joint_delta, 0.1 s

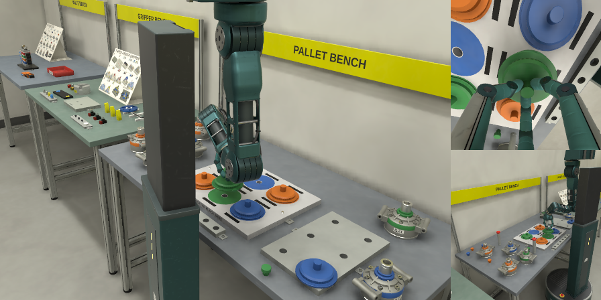R joints -91 -16 126 -41 -102 -107, 147 204 85, 0 0 -100, -99 -10 0, 15, tips 0 -14 152, 15 9 152, -14 8 152. Torso joints 832. Base. Camera -353 -978 764, 35 84 -41, 93 -37 2

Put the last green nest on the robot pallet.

R477500462505521536502t500525485i470483477m532481475 B500500500
